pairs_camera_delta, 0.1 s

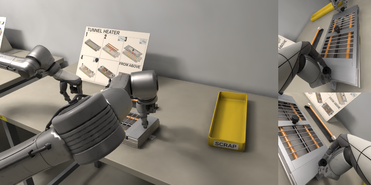R 22 107 986, 7 89 45, 7 -46 89, 9, tips 16 33 134, 17 68 135, 7 48 68, -11 47 60. L -279 35 1165, 6 89 45, -99 10 -7, 9, tips 16 -32 134, 16 -67 136, 7 -48 68, -11 -46 60. Base. Camera 605, -6 -89 -46

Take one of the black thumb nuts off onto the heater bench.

R: position x=+0 y=-1 z=-1 rotation rx=-1.2 ry=-19.2 rz=-9.2 grip=-9 thumb thumb_x=+1 thumb_y=+16 thumb_z=-4 index index_x=+3 index_y=-17 index_z=-5 middle middle_x=+0 middle_y=-1 middle_z=+1 ring ring_x=+0 ring_y=-1 ring_z=+0 | L: position x=+0 y=+0 z=-2 rotation rx=-1.1 ry=-18.9 rz=-9.8 grip=-9 thumb thumb_x=+1 thumb_y=-16 thumb_z=-5 index index_x=+3 index_y=+20 index_z=-6 middle middle_x=+0 middle_y=+1 middle_z=+0 ring ring_x=+0 ring_y=+1 ring_z=+1 | base forward=+0 left=+0 turn_left=+0.0
